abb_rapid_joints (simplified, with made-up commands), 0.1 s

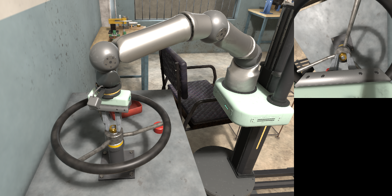R joints -39 57 -19 45 16 80 128, 633 367 180, 0 0 -100, 98 -22 0, 24. Torso joints 485. Base. Camera 566 852 589, -6 -84 -54, -100 8 0
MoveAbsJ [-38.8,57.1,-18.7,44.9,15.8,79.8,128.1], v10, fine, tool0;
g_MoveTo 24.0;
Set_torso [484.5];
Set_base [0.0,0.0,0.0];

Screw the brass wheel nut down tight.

MoveAbsJ [-38.9,57.2,-18.9,44.8,16.0,79.9,129.0], v10, fine, tool0;
g_MoveTo 50.0;
Set_base [-0.2,0.0,0.0];
